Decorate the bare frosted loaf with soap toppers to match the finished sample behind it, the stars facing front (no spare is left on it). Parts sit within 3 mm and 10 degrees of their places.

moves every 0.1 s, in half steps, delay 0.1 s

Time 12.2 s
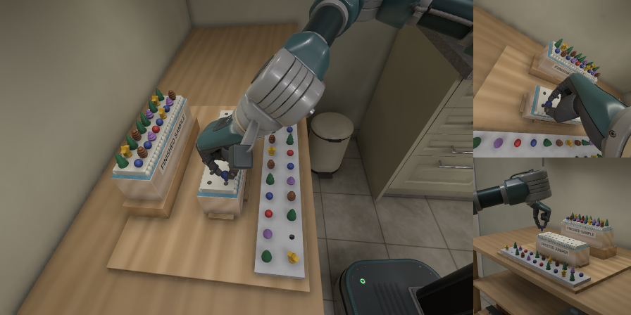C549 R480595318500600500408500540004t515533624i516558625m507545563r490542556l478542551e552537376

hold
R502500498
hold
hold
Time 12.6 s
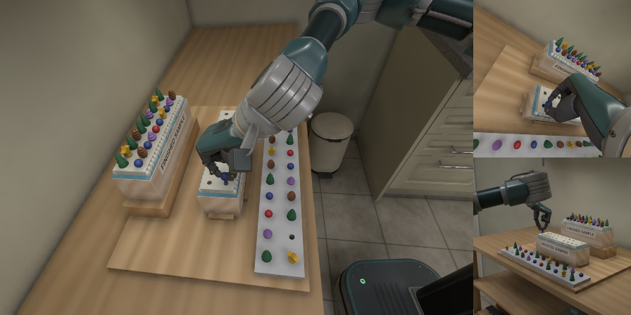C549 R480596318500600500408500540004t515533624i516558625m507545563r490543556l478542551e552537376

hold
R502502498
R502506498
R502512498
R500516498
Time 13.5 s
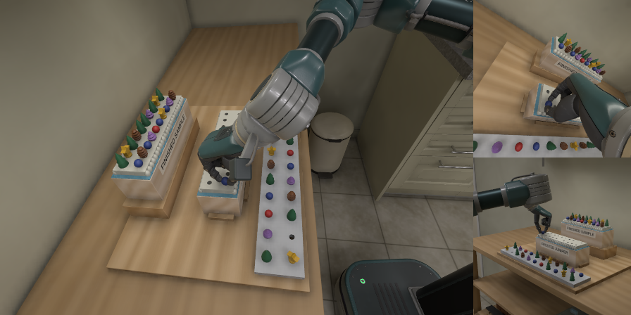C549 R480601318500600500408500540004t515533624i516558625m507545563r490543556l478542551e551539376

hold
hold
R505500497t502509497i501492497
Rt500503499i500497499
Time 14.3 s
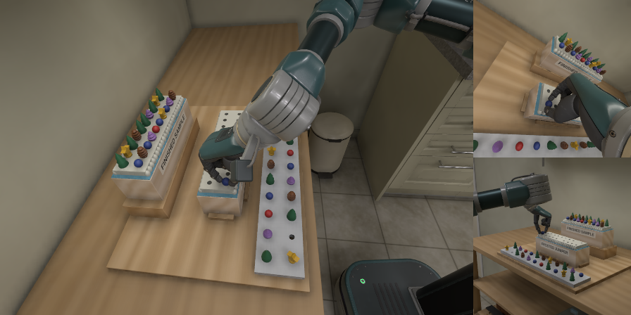C549 R481600318500600500408500540007t515531624i516560626m507545563r490543556l478542551e551539376

R510478485t500495500i500506500m500500502r500499501l500499501
R518476470t500496500i499506500m500501504r500499502l500500503e496480487
R530488448m500499505r500498506l501498505
R540504429m500498508r500499504l500499503
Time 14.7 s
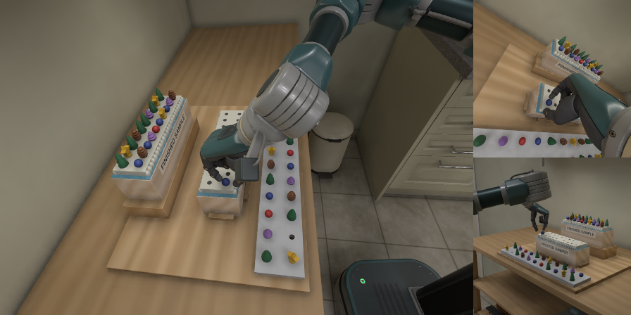C549 R484597313499600500408499540015t515526624i515567626m507545566r490542558l478541554e550536373

R545522422r500497504l501498504
R545530422m499500505r500498503
R545536426m499500502r500499503l501499503
R542538429m500500502
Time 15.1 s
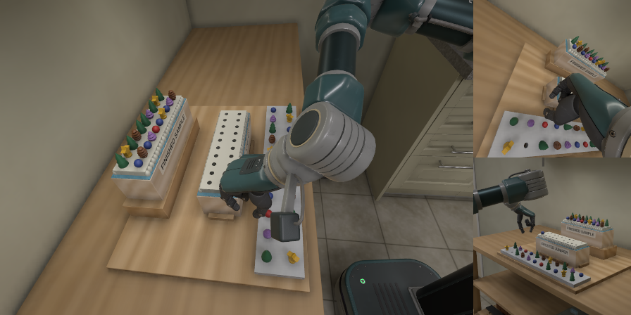C549 R493602296499600500408499540014t515526624i515567626m506544573r490539563l479539558e544537363

R535542440m500500501r500500502
R526540455r500500502l500500501
R516532474r500501501
R508522487r500501501
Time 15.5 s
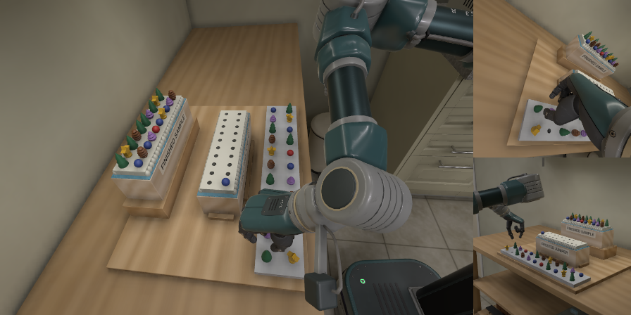C549 R498611287500600500408499540014t515526624i515567626m506543574r490539565l479539559e539541356

R505512495
R502504498
hold
hold
R502512498
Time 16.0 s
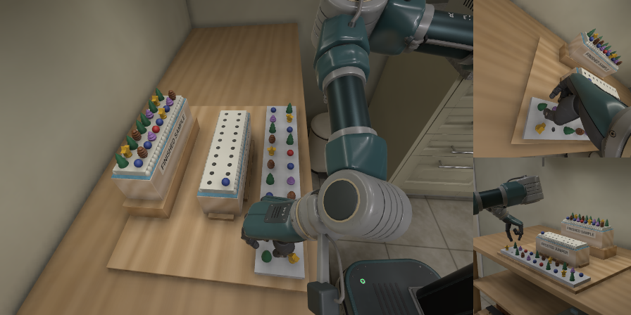C549 R499612287500600500408500540014t515526624i515567626m506543574r490540566l479539560e539542355

R502526498
R500532498
R500530498t500502500i500496500
R502522498t500505500i500494500
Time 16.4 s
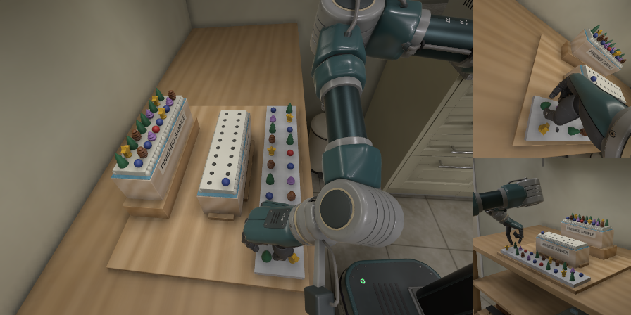C549 R499618287500600500408500540014t515526624i515567626m506543574r490540566l479539560e538545354

R502512498i500494500
Rt500504500i501494500
Rt500504500i501494500
Rt500500499i500498499
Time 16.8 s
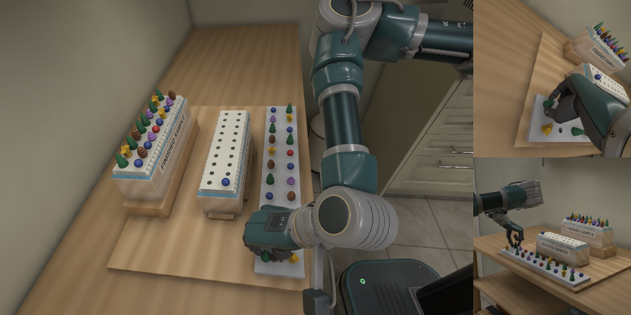C549 R499620287500600500408500540006t515531625i516560626m506543574r490540566l479539560e538546354

Rt501504499i501494498m500500499r500500499l500500499
Rt501509497i501491496m500500497r500500497l501500498
R502498498t501512497i502489497l501500497
R502488498m500500497r500500497
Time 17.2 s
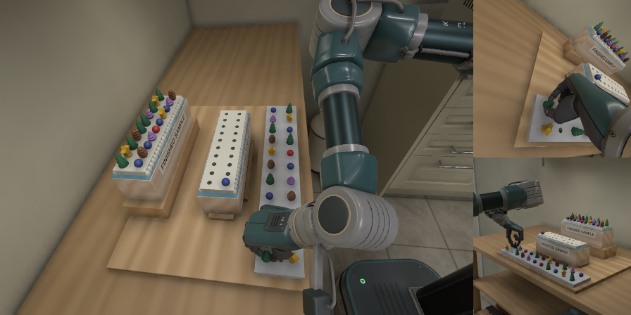C549 R499620287500600500408500540005t515531624i516558625m506544572r490540564l479539558e538546354

R502474498m500500497r500500497l501501497
R500456502t501511497m500500497r500500497
R492442511500502500500i501490496m500500497r500500497l500500498
R478434527500504500500m500500497r500500497l500500498
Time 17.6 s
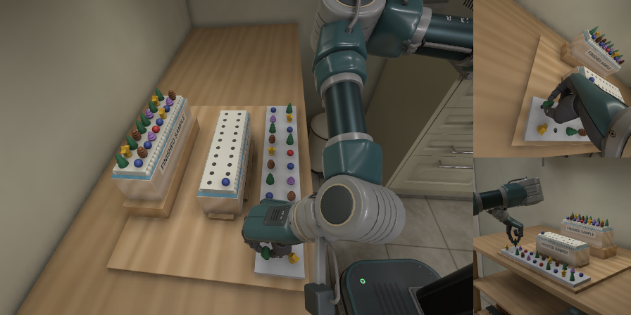C549 R498612288500600500409500541005t515531624i516558626m506544568r490540560l479540555e539542356

R466434544500504500500
R456440554m500500497r500501498l500501498
R451448560500502500500
R447456563500504500500m500500497
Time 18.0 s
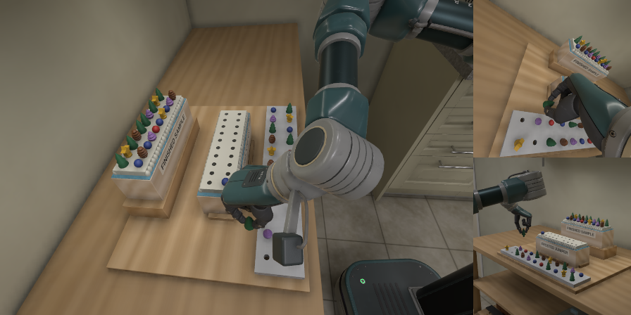C549 R489599299500600500410500543005t515531624i516558625m506544565r491541558l479540552e544536364

R446464565502504500500m500501498r499501499l500501499
R444470567502504502500
R444476567
R453490558500502500500r500501499l500501499
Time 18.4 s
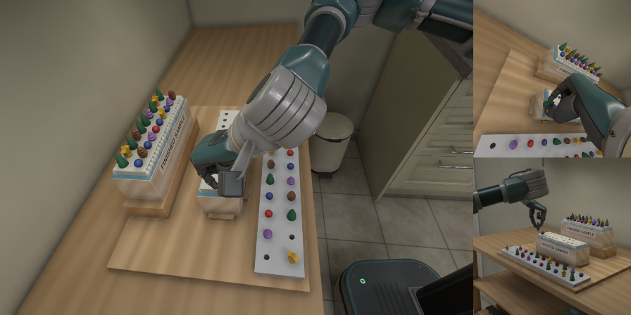C549 R476593313500600500411500545005t515531624i516558625m506545563r490541557l478541552e548536370

R466504544500504500500
R481514522
R493514505
R502508498
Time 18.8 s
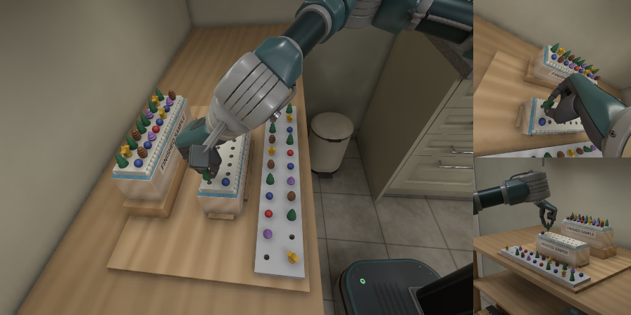C549 R471595320500600500411500546005t515531624i516558625m506545563r490542556l478542551e548537371

hold
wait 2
R502500498
R503502496
R503510496
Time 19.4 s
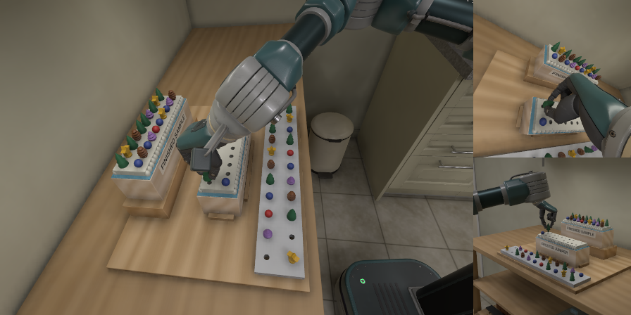C549 R471595320500600500411500546005t515531624i516558625m506545563r490542556l478542551e548538371

R503516496
R502518498
R502514498
hold
